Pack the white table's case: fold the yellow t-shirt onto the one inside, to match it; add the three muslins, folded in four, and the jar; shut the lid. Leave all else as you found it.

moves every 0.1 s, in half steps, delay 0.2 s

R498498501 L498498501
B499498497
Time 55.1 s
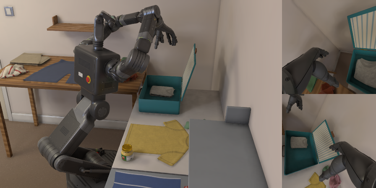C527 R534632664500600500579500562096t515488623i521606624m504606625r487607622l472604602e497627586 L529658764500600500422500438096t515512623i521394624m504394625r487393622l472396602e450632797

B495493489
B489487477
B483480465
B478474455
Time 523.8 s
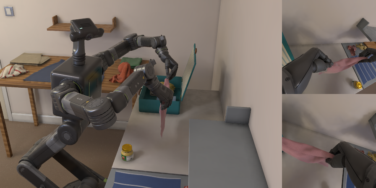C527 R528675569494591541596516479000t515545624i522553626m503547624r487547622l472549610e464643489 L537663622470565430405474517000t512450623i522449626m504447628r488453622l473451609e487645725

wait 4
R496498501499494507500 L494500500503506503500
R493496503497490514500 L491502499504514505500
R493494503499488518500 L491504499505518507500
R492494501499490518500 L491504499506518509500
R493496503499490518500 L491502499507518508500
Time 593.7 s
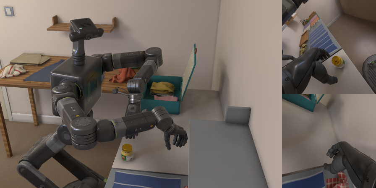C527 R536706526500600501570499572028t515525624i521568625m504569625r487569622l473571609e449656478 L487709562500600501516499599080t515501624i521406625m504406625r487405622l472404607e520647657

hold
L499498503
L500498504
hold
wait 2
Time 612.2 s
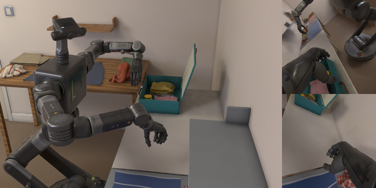C527 R514705532500600501570499572028t515525624i521568625m504569625r487569622l473571609e428657483 L491701694500600500516500599074t515498624i521409626m504409625r487408622l473408608e429661747

L516476502497486499500t500497500i500502500m500503500r500502500l500503501
L533456506493472499500t500491500i500507500m500508500r500508500l500506501
L546442507491464499500t500489500i500511500m500511500r500511500l500505500
L551442508491464499500t500496500i500501500m500501500r500505500l500502499
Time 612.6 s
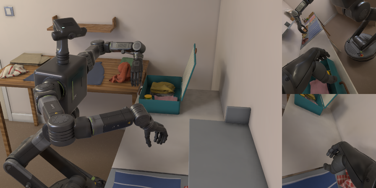C527 R514705531500600501570499572028t515525624i521568625m504569625r487569622l473571609e428657483 L492700694500600500513500599073t515497624i521409626m504409625r487409622l473410609e429660747

L552442507493464499500t501483498i500507499m500504499r500504500l499502498
L552444507492464497500t500497500i500504500m500503500l499496498
L553444509490462497500t500489499i500508500m500506500l499500498
L556444510490462497500t499505500i500501500m500502500
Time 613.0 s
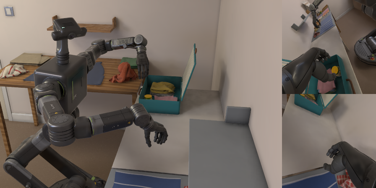C527 R514705531500600501570499572028t515525624i521568625m504569625r487569622l473571609e428657483 L502689695501600494489506599054t516486624i521417626m504416625r487418622l473418611e431660746

L558446509491464499500t499505500i500499500l500502500
L559446508493464499500
L561446508494464496500
L564442509495464493500
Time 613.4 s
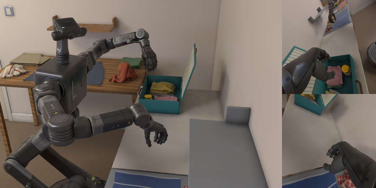C527 R514705532500600501570499572028t515525624i521568625m504569625r487569622l473571609e428657483 L513679697505599489465512593047t515483624i521422625m504421625r487420622l472418609e436658745

L565442511495464493500
L567440510495464493500
L569442511495462493500
L573442509495462493500
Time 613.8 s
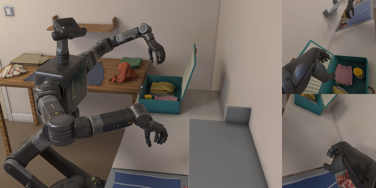C527 R515706531500600501570499572028t515525624i521568625m504569625r487569622l473571609e428657483 L526668699510599486443517581050t515486624i521421626m504421625r487420622l473418609e442656744

L575446509495464493500
L577450508495464493500e542472476
L578456507495464493500
L578462507494464491500
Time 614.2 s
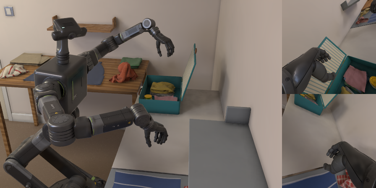C527 R515706531500600501570499572028t515525624i521568625m504569625r487569622l473571609e428657483 L541657701517598486426522563050t515486624i521421626m504421625r487420622l473418609e451652740

L581470504497466493500
L586474504497466493500
L591478500500468494500
L593482501500468494500e558470451
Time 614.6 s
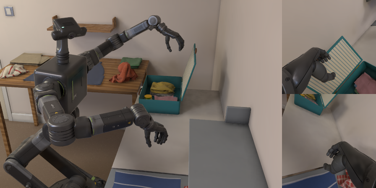C527 R515706531500600501570499572028t515525624i521568625m504569625r487569622l473571609e428657483 L557650703524596487414528543050t515486624i521421626m504421625r487420622l473418609e459647735

L596484498500468494500e557468443
L592486497499470492500e558470440
L561492497500480494500
L525494498
